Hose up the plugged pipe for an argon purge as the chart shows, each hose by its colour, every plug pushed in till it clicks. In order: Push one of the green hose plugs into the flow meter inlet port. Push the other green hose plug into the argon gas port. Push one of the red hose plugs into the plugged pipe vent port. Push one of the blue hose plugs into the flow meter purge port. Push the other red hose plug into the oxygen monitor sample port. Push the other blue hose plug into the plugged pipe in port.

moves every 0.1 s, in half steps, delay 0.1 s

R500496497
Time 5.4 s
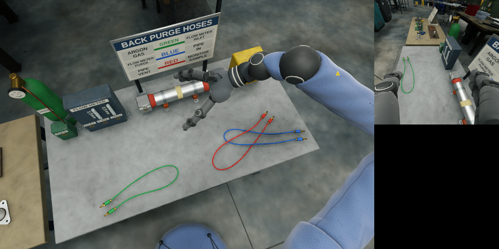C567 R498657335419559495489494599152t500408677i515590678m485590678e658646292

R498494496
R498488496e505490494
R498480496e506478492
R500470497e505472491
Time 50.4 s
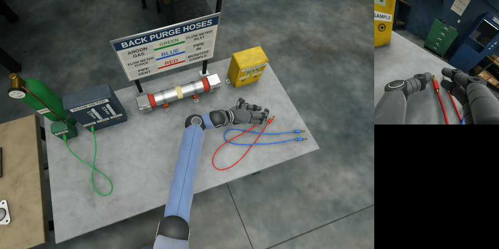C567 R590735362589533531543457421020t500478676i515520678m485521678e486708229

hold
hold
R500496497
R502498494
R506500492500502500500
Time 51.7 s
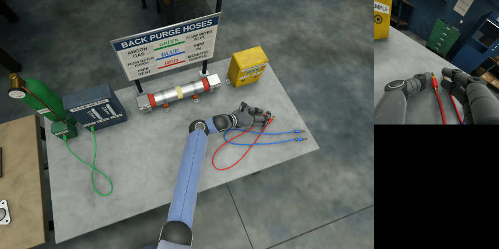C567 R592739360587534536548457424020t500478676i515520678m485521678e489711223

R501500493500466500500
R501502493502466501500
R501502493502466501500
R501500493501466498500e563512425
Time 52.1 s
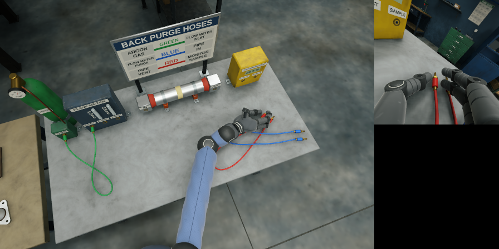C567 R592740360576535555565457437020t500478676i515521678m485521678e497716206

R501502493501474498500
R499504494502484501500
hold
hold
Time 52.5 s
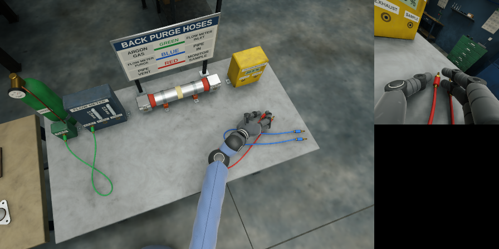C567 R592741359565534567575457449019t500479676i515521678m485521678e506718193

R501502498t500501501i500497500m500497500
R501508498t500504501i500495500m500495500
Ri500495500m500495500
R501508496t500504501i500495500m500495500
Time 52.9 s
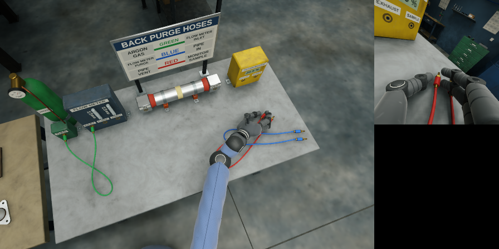C567 R592742360564534568576458450014t500482676i515518678m485519678e507718193

R503508497t500504500i500495500m500495500
Rt500499501i500495500m500499500
Rt500497500i500495500m500499499
Ri500495500
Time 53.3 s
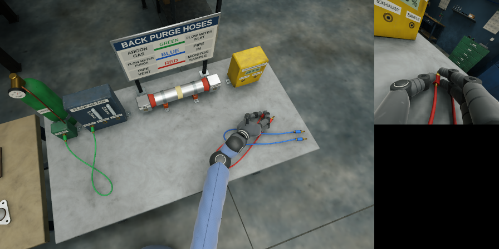C567 R592742360564534569576458450005t500487676i515512678m485517679e507718193

Rt500502499i500498499m500495498
Rt500508497i500496497m500491497
Rt500513496i500493496m500487496
Rt500513495i500492496m500486495
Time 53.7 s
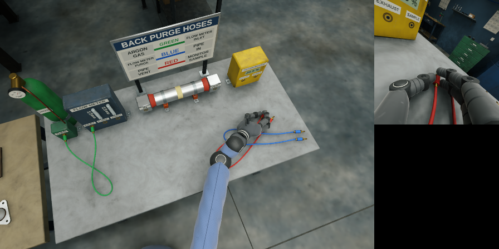C567 R592742360564534569576459450002t500487675i515508677m485517678e507718193

Rm500485495
Rt500513494i500495498m500482493
R501502496t500521488i500488494m500475489
R501500496t500526485i500485492m500471487
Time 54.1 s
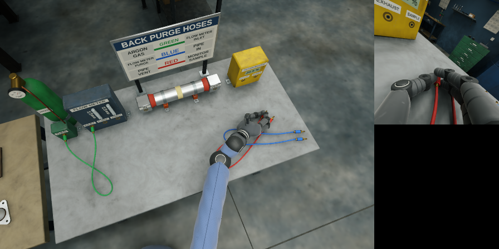C567 R592742360564535568576458450000t500490675i515503675m485517679e507718193

R501492496m500470486
R500484497
R496466502500498497500
R491450508501494498500t500520489i500490495m500473488
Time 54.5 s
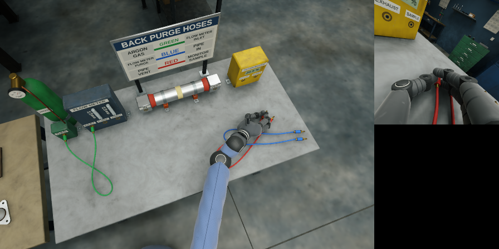C567 R592741360564535568576458450000t500492674i515501674m485517679e507718193

R484440520501488498500t500515493i500494497m500477491e526494503
R472438534500480500500t500510496i500498499m500482493
R459446544500472500500t500510496
R448456545500466500500t500514494i500495498m500479492
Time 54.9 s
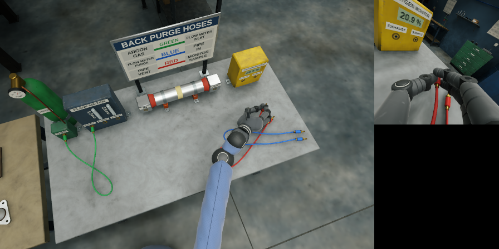C567 R588730365558534574579457457000t500491675i515501674m485517679e511717193

R439464541502464501500t500517491i500492496m500477490
R432478530502464501500t500520490i500490495m500475489
R427490520503462500500t500522488i500488494m500472487e538494485
R425498514503462500500t500525485i500487492m500470485e542494483
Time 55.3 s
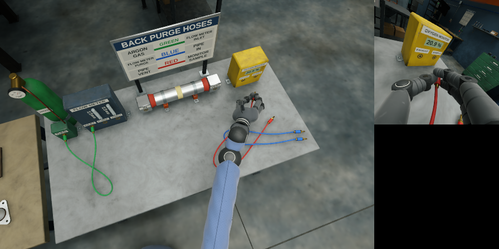C567 R575723374538534586588457478000t500491675i515501674m485517679e517716192

R427504505502462501500
R426506496502462501500t500525486i500486493m500469485
R430508482500462500500
R437508470499462502500
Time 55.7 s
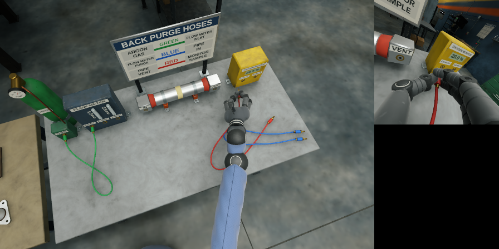C567 R558724377514533593590457501000t500492674i515500673m485517679e524716187

R447510464500462503500
R453512469502464501500
R459514493502470501500
R468514518500476503500
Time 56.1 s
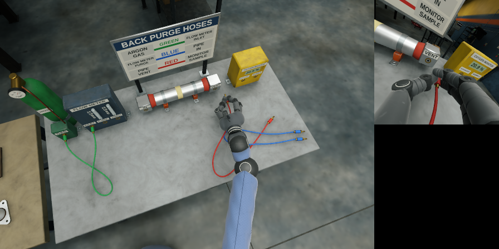C567 R545726370490533594587457525000t500492674i515500674m485517679e533713181

R476512527499482502500
R485506524500488500500
R493500512t500523487i500488493
Rt500518491i500492496m500473488
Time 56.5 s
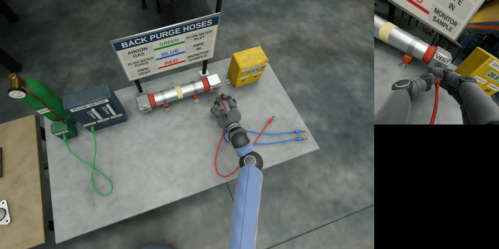C567 R539730376478533592583457536000t500492674i515500674m485517679e538711188

Rt500512495i500496498m500478491
R500496497t500508497i500499500m500481493
Ri500499499
Rt500510496m500482492
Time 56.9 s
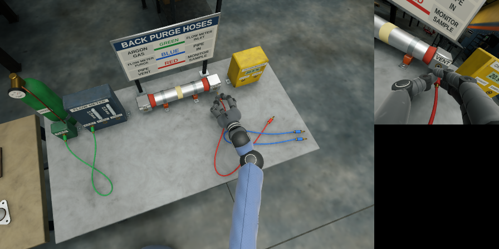C567 R539730376477533592583457536000t500490675i515501674m485517679e539710188

hold
R497496500498500499500
R495494503
R495492506496500499500
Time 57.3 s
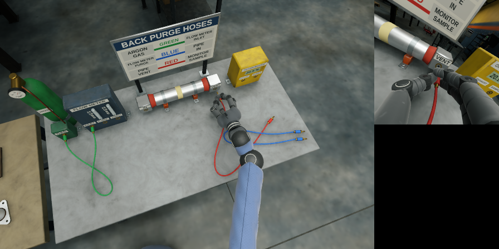C567 R539730376477533591583457536000t500490676i515501674m485516679e539710189

R494494508
R494492508496500499500
R494492508496502499500
R497492507
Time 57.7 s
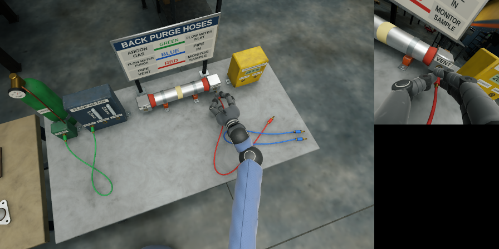C567 R538729378477536590582458538000t500490676i515501674m485516679e539710191

R497496507498500499500
R497496507
R496496505
R496496505
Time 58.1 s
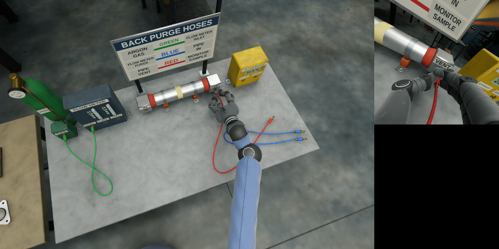C567 R537729381478538590582458538000t500490676i515501674m485516679e539709194

R496496505
R497496503
hold
Rt500511495i500497499m500480492
